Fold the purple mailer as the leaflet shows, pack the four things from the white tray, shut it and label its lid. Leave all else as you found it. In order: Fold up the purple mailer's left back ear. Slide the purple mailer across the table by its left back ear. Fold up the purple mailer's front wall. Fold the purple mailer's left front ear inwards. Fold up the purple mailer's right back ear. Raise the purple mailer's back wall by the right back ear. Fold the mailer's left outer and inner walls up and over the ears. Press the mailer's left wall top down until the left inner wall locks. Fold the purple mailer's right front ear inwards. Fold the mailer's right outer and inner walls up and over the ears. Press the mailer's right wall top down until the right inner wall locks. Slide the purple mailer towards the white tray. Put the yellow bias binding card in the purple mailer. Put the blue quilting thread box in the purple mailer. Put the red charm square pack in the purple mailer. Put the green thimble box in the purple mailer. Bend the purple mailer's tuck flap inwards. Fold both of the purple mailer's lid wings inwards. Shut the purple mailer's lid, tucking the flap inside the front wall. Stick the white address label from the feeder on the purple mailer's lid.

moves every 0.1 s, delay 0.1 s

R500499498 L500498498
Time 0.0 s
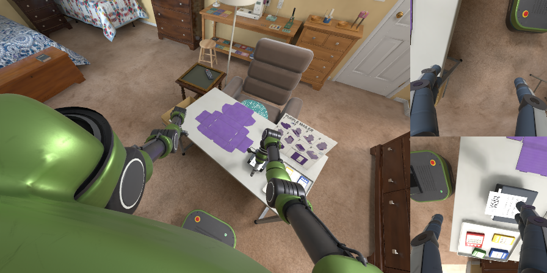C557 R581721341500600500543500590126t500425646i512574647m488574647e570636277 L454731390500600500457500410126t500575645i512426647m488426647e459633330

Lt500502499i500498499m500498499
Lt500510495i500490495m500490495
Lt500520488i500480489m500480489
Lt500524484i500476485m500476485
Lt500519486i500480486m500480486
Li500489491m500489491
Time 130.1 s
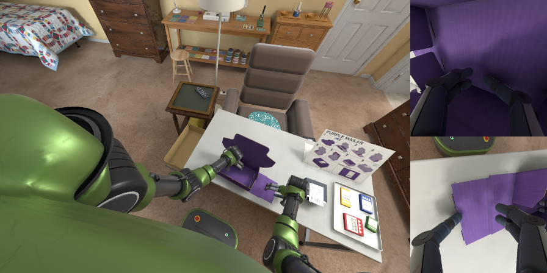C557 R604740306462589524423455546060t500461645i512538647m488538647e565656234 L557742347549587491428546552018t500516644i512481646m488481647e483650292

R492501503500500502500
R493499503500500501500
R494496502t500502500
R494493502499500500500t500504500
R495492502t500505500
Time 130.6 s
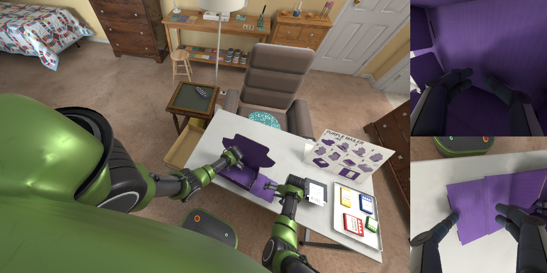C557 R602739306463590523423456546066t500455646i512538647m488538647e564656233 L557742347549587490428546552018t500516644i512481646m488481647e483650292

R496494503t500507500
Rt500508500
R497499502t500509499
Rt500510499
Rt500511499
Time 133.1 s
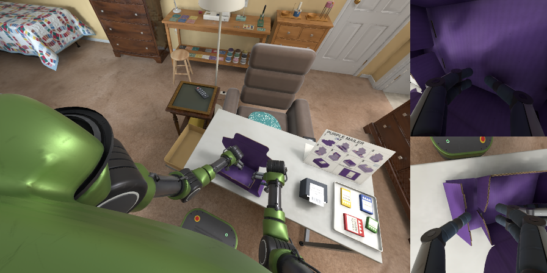C557 R584727318470594518419465548043t500478644i512538647m488538647e561656235 L557741347549587491428546552021t500519644i512481646m488481647e483650292

Rt500477502
Rt500475502 Lt500529505
Rt500474501
Rt500472501 Lt500530504
R502506499t500470500
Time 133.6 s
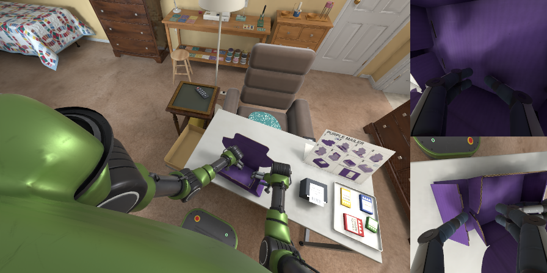C557 R582727319460589524424454545049t500472644i512538647m488538647e562656234 L557741347549587491428546552020t500518645i512481646m488481647e484650292

Rt500469500
Rt500467500
R505505497499500499500t500490502i500495500m500495500
R510498494497500494500t500497502
R517490489494500489500t500499501i500495500m500495500 Lt500531504
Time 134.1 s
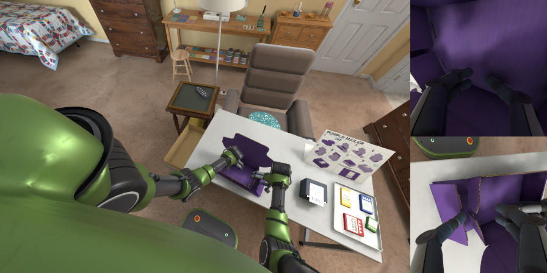C557 R582727319460589524424454546050t500470644i512537647m488537647e563656234 L558741347549587491428546552020t500518645i512481646m488481647e484650292

R525484483492499486500i500495500m500495500
R533484476492500487500t500499501i500499500m500498500
R542491468495500492500t500504499i500497499m500496499
R549501462498500498500t500499500i500498500m500498500
R553512458500500501500i500498500
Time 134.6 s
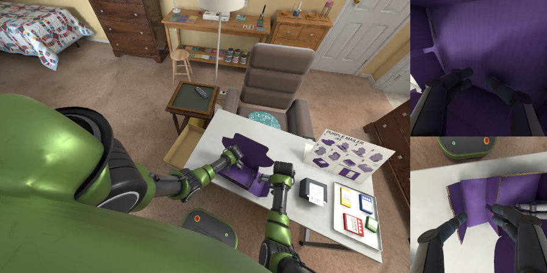C557 R590722313473595516418469548044t500471645i512532647m488531647e561656231 L557741347548587491428545552020t500519645i512481646m488481647e483651291

R552521457501500502500
R548529460
R540534465
R527535475
R516532484
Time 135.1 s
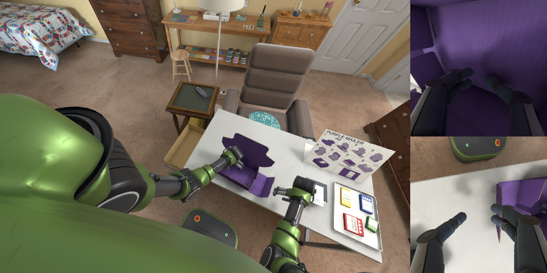C557 R612730295472594517419467548043t500469645i512530646m488530647e561656228 L557741347548587491428545552021t500519645i512481646m488481647e483651292

R507522492
hold
hold
hold
R500501501500500500500
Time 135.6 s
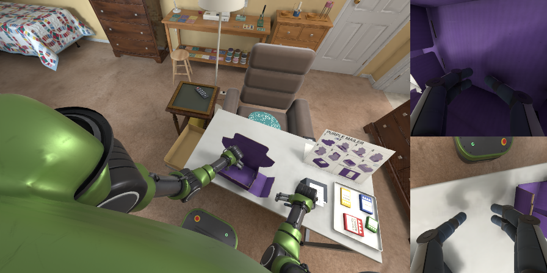C557 R616738291472595517419468548043t500469645i512530646m488530647e563656228 L557741347548587491428545552021t500519645i512481646m488481647e483651292

hold
R494503505
R485506509
R478506513501500502500
R475503515503500506500
R474499516506501510500
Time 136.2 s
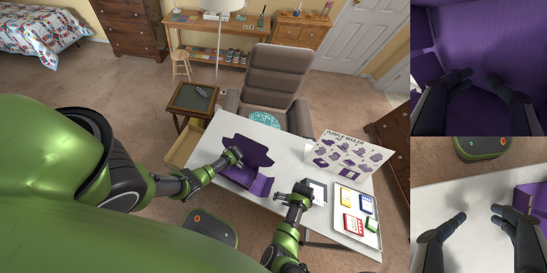C557 R613740293472595517419467548043t500469645i512530646m488530647e562656228 L557741347548587491428545552021t500519645i512481646m488481647e483650292

R473497517509500515500
R473497517511500518500
R474497516512500520500
R476497515512500521500
R478498514513500521500
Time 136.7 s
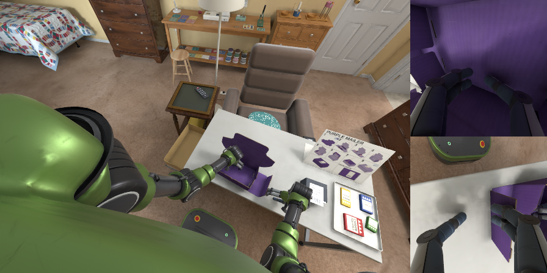C557 R602739299455585527427447544043t500469645i512529646m488529647e562656228 L557741347548587491428545552021t500519645i512481646m488481647e483650292

R482500513513500521500
R484503511512500520500
R487503509511500519500
R488503508511500517500m500502500
R489501508509500515500
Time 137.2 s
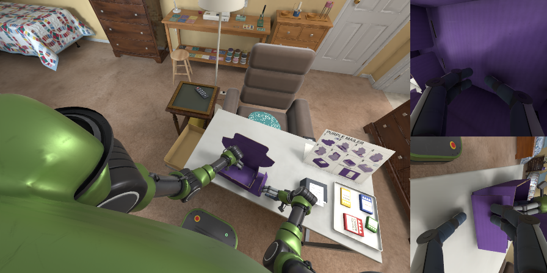C557 R594738304433563540446422532042t500469645i512529646m488528647e566656231 L557741347548587491428545552021t500519645i512481646m488481647e483650292

R489499508507500511500m500503500
R487493508504500508500m500503500
R486488509502500504500
R482482511500500501500t500499500
R479479513499500498500t500504500i500497500m500498500
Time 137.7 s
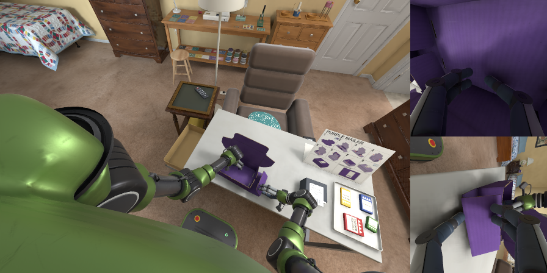C557 R589736307425548545459412525046t500467645i512530646m488530646e568655233 L556741347548587491428545552021t500519645i512481646m488481647e482651292

R477479514496500494500t500508499i500495499m500494499
R477481514494500490500i500494499
R476487515491500485500t500509498i500494499m500494499
R476493515489500481500t500508498i500494499m500495499
R478500514487500479500t500504500i500497500m500497500
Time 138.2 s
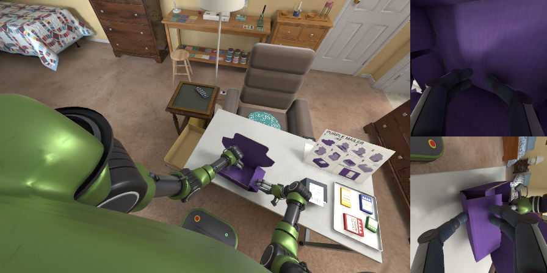C557 R581729312430558542451418530036t500472645i512525646m488525645e562656228 L557741347548587491428545552021t500519645i512481646m488481647e483651292

R480504513487500478500
R486507509488500480500t500499501
R492507506490500482500
R497507503491500484500t500499501m500500501
R499507502491500485500t500499501i500500501
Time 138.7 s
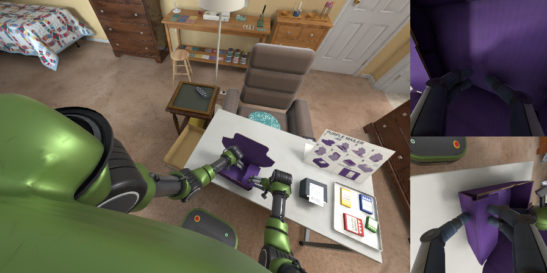C557 R574730315450581530430442542030t500476644i512523646m488523645e560656228 L557741347548587491428545552021t500519645i512481646m488481647e483650292

R499509502492500487500t500494501i500507501m500507501
R497511503494500490500i500509501m500508501
R497513503495500493500m500508500 Lt500530504
R497514503i500505500m500505500
R498512502
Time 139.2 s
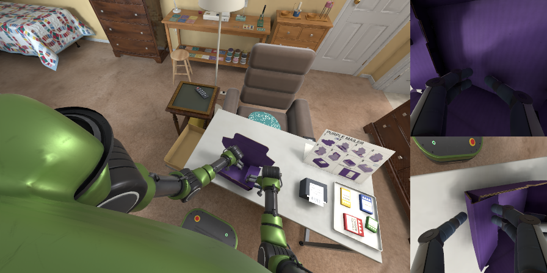C557 R574733316464591522422458546044t500470646i512531646m488531647e560656231 L557741347548587491428545552021t500519645i512481646m488481647e483650292

R499508501499500499500i500500501
Rm500499501
Ri500497501m500497501
Ri500496500
Ri500496500m500496500
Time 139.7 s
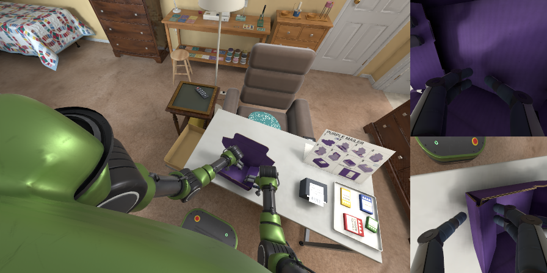C557 R573736316466592521421460547047t500470646i512534647m488534647e560656232 L557741347548587491428545552021t500519645i512481646m488481647e483650292

Ri500495499m500496500
R500503501t500505500i500498499m500498499
R501505500i500499499m500499499
R501507500499500499500t500505500
R502508500499500498500t500505500
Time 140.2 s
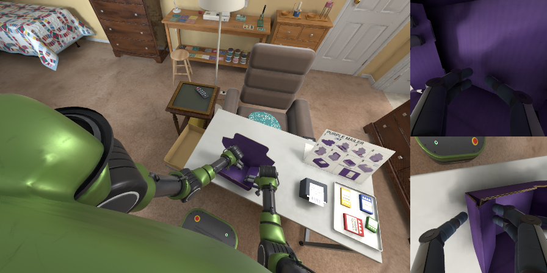C557 R573736316466592521421460547043t500473646i512533647m488532647e560656232 L557741347548587491428545552021t500519645i512481646m488481647e483650291

R502508500498500497500t500505500i500499500m500499500
R502506500497500496500t500505500m500500501
R502505500497500495500t500505500m500500501
R503504499497500496500t500505500m500499500
R503503499498500497500t500505500i500499500m500499500
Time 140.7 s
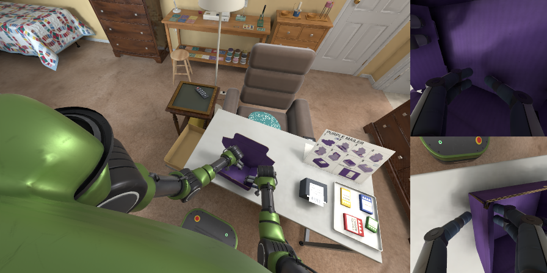C557 R574739316470594518420465548036t500480646i512533647m488533647e560656234 L557741347548587491428545552021t500519645i512481646m488481647e483650292

R503502499t500505500i500499500
R503502499499500498500t500505500i500499500
R503501500498500497500t500505500i500499500
R502501502498500494500t500505500i500499500 Lt500529504
R502501503500500489500t500505500i500499500
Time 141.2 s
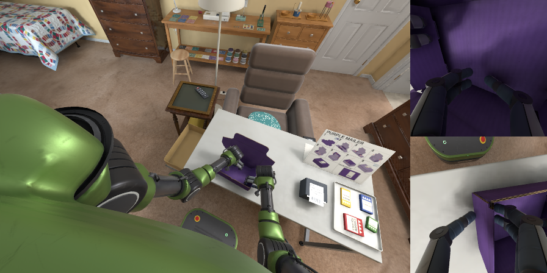C557 R575739315473595517419468549031t500487646i512534647m488534647e560656234 L557741347548587491428545552021t500519645i512481646m488481647e483650291

R502502503503501485500t500505500i500499500m500499499
R502503502506501484500t500502499i500498500m500497499
R502503502507501484500t500510495i500489499m500489498
R502503502507501487500t500517490i500481496m500481496
R503503502505501491500t500520488i500477495m500478495
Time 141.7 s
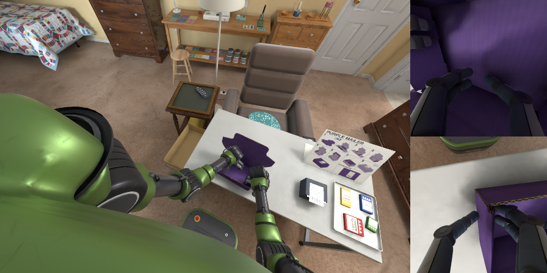C557 R576739316489597519415480548026t500492645i512536647m488535647e558656232 L557741347548587491428545552020t500519644i512481646m488481647e483650291

R503502503503501495500t500517489
R502500503t500517490i500481495m500482495
Rt500516492
hold
Rm500484495
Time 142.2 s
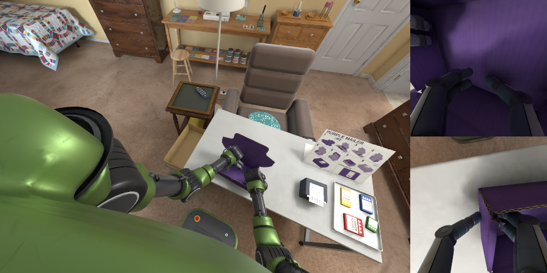C557 R577741316498597524413487548011t500499641i512528646m488527646e558656230 L557741347548587491428545552020t500519644i512481646m488481647e483650292

Lt500522505i500501500m500502500
L496511496t500503503i500505500m500505500
L496506496t500499502
L497501495t500502501i500501500m500501500
L498495495t500496499i500505498m500506498
L498483496t500491497i500509497m500510497
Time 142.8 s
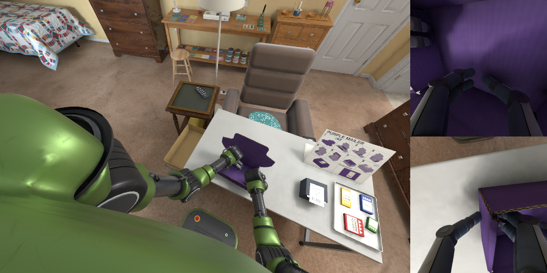C557 R577740315499597524413487548011t500499642i512528646m488527646e558656229 L556742346548587491428545552012t500514644i512485647m488485647e482651290

Rt500514492i500483495m500483495 L499469497t500489496i500510497m500511497
L499456498t500504502i500498501m500497501
L499451498
L502458494493502493500
Rt500513493 L507470487484505483500t500503501
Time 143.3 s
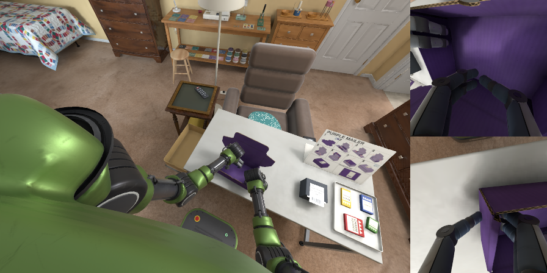C557 R576740315499597524414487548010t500500642i512528646m488526646e557656228 L555732345548587490428546552001t500510643i512491645m488491645e478652286

L514477481478508473500i500498501
L522476479477509466500
L533481479483507466500
L544492479490503472500
L555503473495501481500
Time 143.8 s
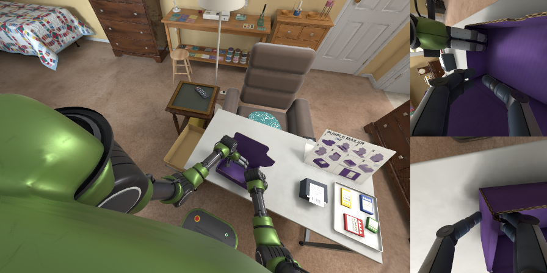C557 R577740315499597524414487549010t500499642i512528646m488526646e557656228 L563719338571562466453577542012t500515645i512486647m488486646e474653287

L561510465497500491500
L551510467
Rt500512494 L531507477
hold
hold
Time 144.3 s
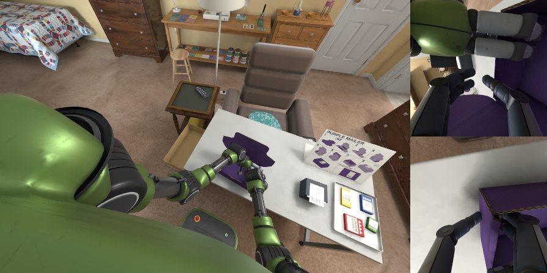C557 R576740315499597524414487549010t500499642i512527646m488526646e557656228 L583721327579548462466586538012t500515645i512486647m488486646e481651289

hold
L500499499
Rt500511495i500484495m500485495
Rt500509496i500486496m500487496
Rt500507497i500487496m500488496
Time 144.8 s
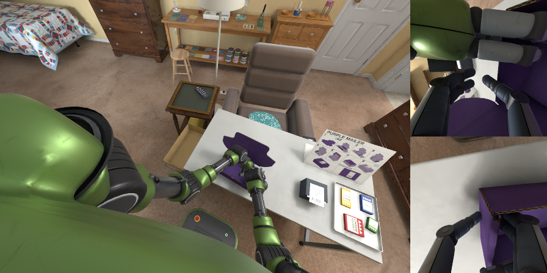C557 R577740315499597524414487549011t500499642i512527646m488526646e557656228 L584721326579548463466586538012t500515645i512486647m488486646e482651288

Rt500507497m500489496
Ri500488497
Rt500506498m500490497
Ri500489497
hold
Rt500508497i500488497m500489497
hold
hold
R499500498
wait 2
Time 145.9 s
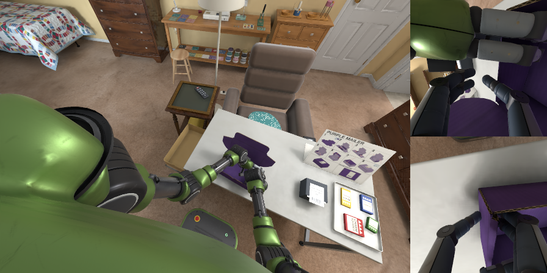C557 R576740315499597524414487549011t500498644i512527646m488526646e557656228 L584721326579548463466586538012t500515645i512486647m488486646e482651289

R500500498
hold
hold
L499500500
L499504503500501499500
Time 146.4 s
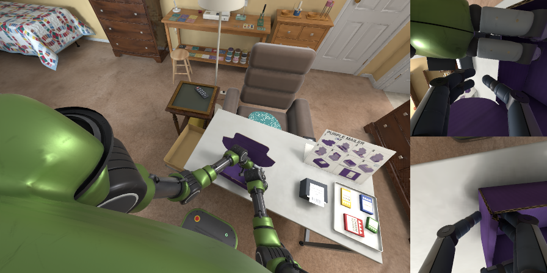C557 R577740315499597524414487549011t500498644i512527646m488526646e557656228 L584721326579548463466586538012t500515645i512486647m488486646e482651288

L498507507500502499500
L498509507
L497509504
L497509502
L497509501t500505502
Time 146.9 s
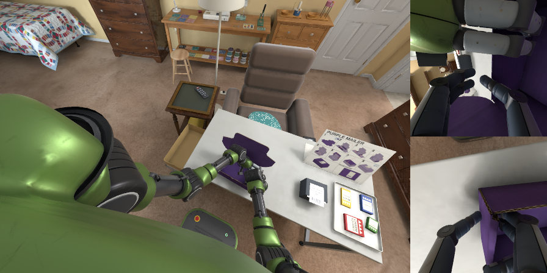C557 R577740315499597524414487549011t500499644i512527646m488526646e557656228 L584723328579547461467586539007t500510643i512486647m488486646e484650291

L496510501t500508503
L496510501t500512504
L496509500t500515505
Rt500508497i500488496m500489497 L497509500t500519506
L497508499t500522507
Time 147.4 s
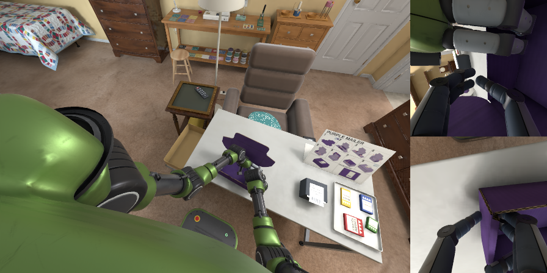C557 R577740315499597525414487549008t500499643i512525646m488524646e557656229 L583725329579547461468586539000t500503641i512486647m488486646e485649292

Lt500525508
Rt500509497i500490497m500490497 Lt500527508
Lt500530509
Lt500532509
Rt500509496i500491497 Lt500535509
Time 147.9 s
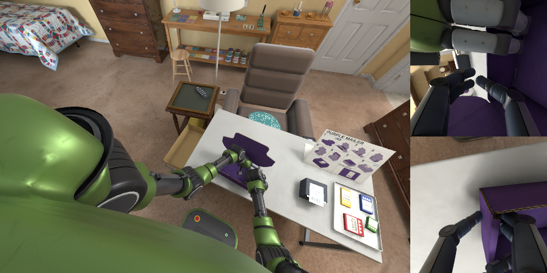C557 R577740316499597525414487549004t500500644i512522645m488521645e558656229 L583725330579547461468586539001t500504641i512486647m488486646e485649293

L497509499t500536508
L497512499t500538508
L496514500t500540507
L496515500499501501500t500542507
L496516500
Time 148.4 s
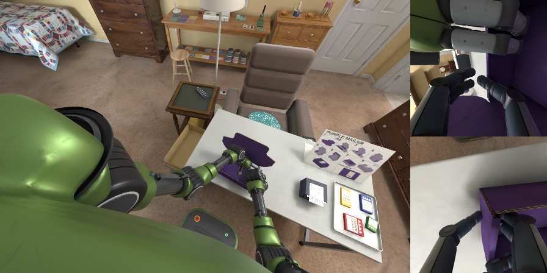C557 R577740316499597525414487549005t500500644i512522645m488522646e558656229 L583725330579547461468586539003t500506642i512486647m488486646e485649293

L496516500
L496516500
Lt500543508
L496515499
hold
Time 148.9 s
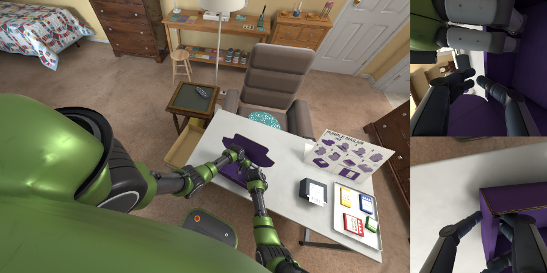C557 R577740316499597525414487549005t500500644i512522645m488522646e558656230 L583726331579547461468586539001t500504641i512486647m488486646e486649294

hold
Rt500506498i500493498m500494498
Rt500504498i500496498m500496498
Rt500503499i500497499m500497499
Rt500502499i500499500m500498499
R499500501i500499500m500499500
Rt500502499i500499500
R499499501t500502499i500499500m500499500
Rt500502499i500501500m500499500
Rt500502499m500500499
Rm500501500
R500500501t500503498
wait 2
Rt500508496i500496499m500495499 L498513497
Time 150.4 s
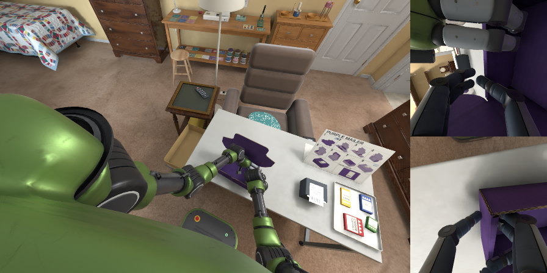C557 R577740316499597525414487549008t500498645i512524646m488523646e558656229 L583726331579547461468586539001t500504641i512486647m488486646e486649295

Rt500515491i500490497m500489497 L499512496
Rt500522486i500484495m500484494 L499509496
Rm500485495 L499506496
Rm500485495 L499502496
L499499497
L498494497
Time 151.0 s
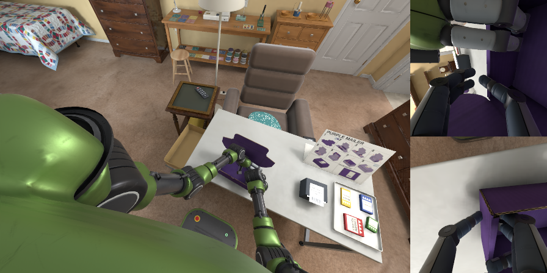C557 R577740315499597524414487549004t500500644i512521645m488521645e558656229 L583724330579547461468586539007t500510644i512486647m488486646e485649293

L498489498
L498485499
L497482499t500527502
L497479499t500519500
Rt500519488i500485495m500483494 L494478501t500510500
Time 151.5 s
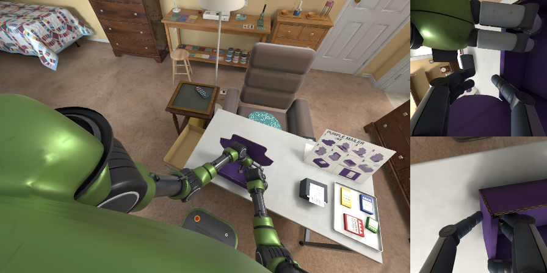C557 R576740315498597525414486548004t500501643i512522645m488523646e557656228 L583718329579547460467586539033t500536650i512486647m488486646e482650290

L480479510t500498499
L463483521t500479498
L449489530t500475497
L442495534501500501500t500479496
L439499534504500505500
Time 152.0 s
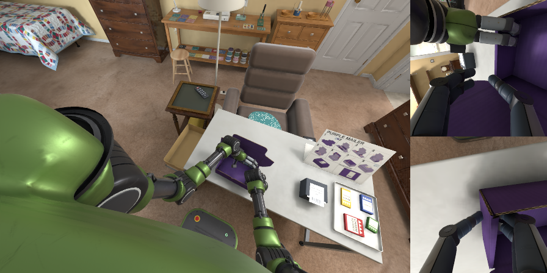C557 R576740315498597525414486548004t500501643i512522645m488522645e557656228 L571711336578548461467586539020t500523648i512486647m488486646e476652289

L436501531508501510500
L434501527510501514500t500498500
L432500524511501516500
L431498522511500517500
L431496520510499518500
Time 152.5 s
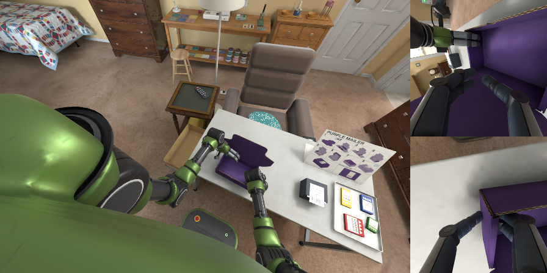C557 R577740315498597525414486548004t500501643i512522645m488522645e557656227 L548712347571561465457577547012t500515646i512486647m488486646e469654286

L430494518509498518500
L430492515508497518500
L430490512507495519500
L429488509506495519500
L429486505505494519500
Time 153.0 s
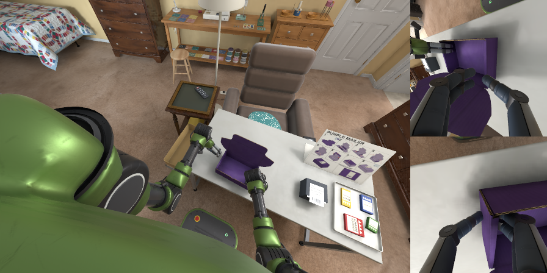C557 R577740315499597525414486548004t500501643i512522645m488522645e557656228 L519710354555580476439559554012t500515646i512486647m488486646e463656280

L433485502504494518500
L452488500503495513500
Rt500518488 L473493500
hold
hold
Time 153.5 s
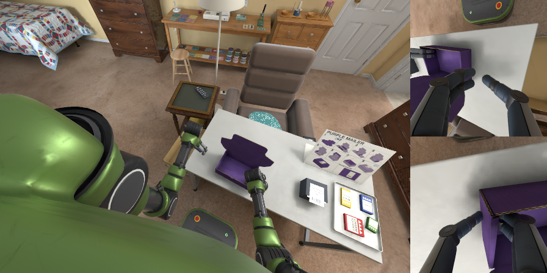C557 R577740315499597525414486548004t500501643i512522645m488522645e558656228 L496705356539591484425542551012t500515646i512486647m488486646e460656275

hold
hold
Lt500507500i500493500m500493500
hold
hold
hold
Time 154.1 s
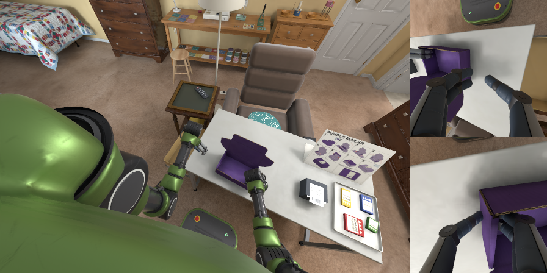C557 R577740315499597525414486548004t500501643i512522645m488522645e557656228 L495705356538591484424541551023t500521646i512481647m488481646e460656275

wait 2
L499499498
L498499496500499500500
R499500497500499500500t500518489m500483494 L497500492500498500500
R499500496500497500500 L495500488500497500500
R499500494500496500500 L494501484500496500500
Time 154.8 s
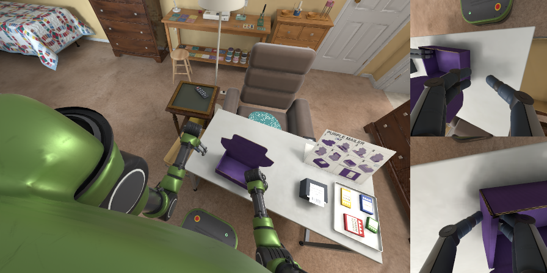C557 R576740315498597524413486548004t500501644i512522645m488522645e557656227 L495706355538591484424541550026t500522646i512479647m488479646e459656274

R499501493500495500500 L492501481500496500500
R498501493500495500500 L492501480500496500500
R498501494500496500500 L493500482500496500500
R498501495500497500500 L495500486
L497500491500498500500
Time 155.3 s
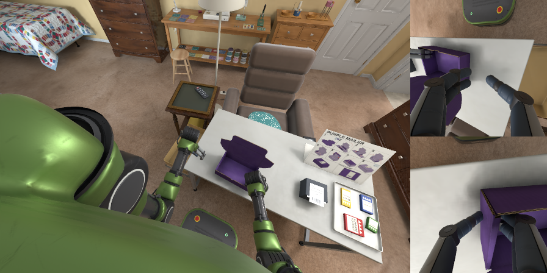C557 R576740313497597524411486543004t500501644i512522645m488521645e557656225 L492706349539591486421541546026t500522646i512479647m488479646e457656267

hold
hold
hold
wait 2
B500497501
B500489504
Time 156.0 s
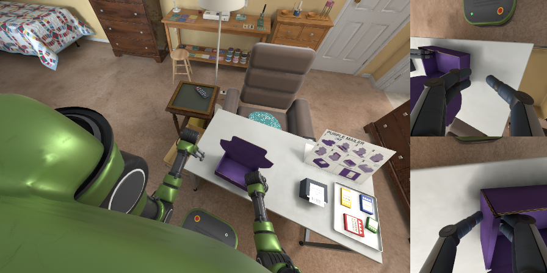C557 R576740312497597524410486542004t500501644i512522645m488521645e557656224 L492706347539591487421541545026t500522646i512479647m488479646e456656265

B500477508
L503498498500500501500 B500465511
L504498497 B500455514
B501447517
B501441519
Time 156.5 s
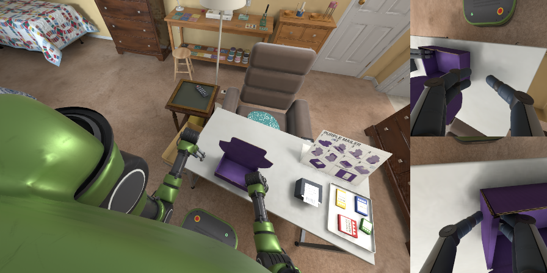C557 R577740312497597524410487542004t500501644i512522645m488522645e559656223 L493706346539591486421541545026t500522646i512479647m488479646e458656264

B501437521
R500501500 B501435522
B501436521
Rt500517490i500483495 B501440520
B501445518
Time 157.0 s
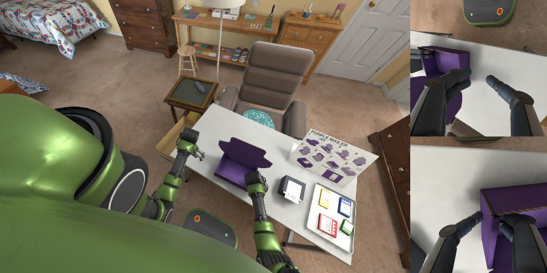C557 R576740312496597524410486542004t500501643i512522645m488522645e561656223 L492706347539591486420541545026t500522646i512479647m488479646e459656263

B500453515
B500462512
B500473509
B500485505
hold
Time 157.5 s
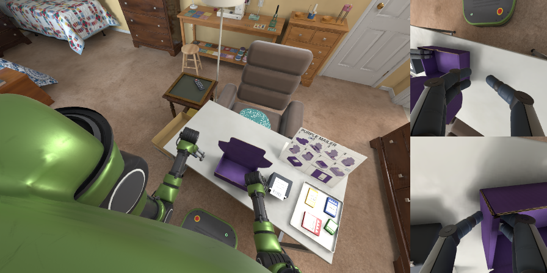C557 R575740313496597525410486542004t500501644i512522645m488522645e556656225 L491706348539591487420540545026t500522646i512479647m488479646e455656266

hold
hold
hold
hold
hold
